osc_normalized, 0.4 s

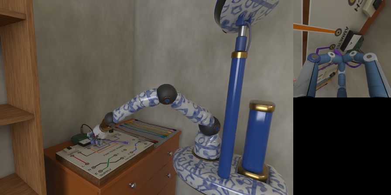R 659 292 983, 71 -13 -69, 69 -9 72, 1, tips 0 -7 130, 9 4 132, -9 4 132. Base. Camera -158 940 1439, 55 -81 -18, -82 -57 4

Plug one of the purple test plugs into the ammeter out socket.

[0.011, -0.008, -0.028, 0.000, 0.000, 0.000, 1.00, 0.000, 0.000, 0.000, 0.000, 0.000, 0.000, 0.000, 0.000, 0.000, 0.000, 0.000, 0.000]
